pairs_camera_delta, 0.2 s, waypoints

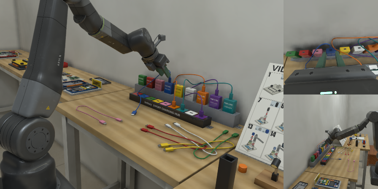R 105 -94 1124, 49 55 67, 68 24 -69, 30. Base. Camera 385, 4 -95 -29

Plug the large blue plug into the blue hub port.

position x=-19 y=-14 z=-25 rotation rx=+0.1 ry=+0.0 rz=+0.0 | base forward=+0 left=+0 turn_left=+0.0
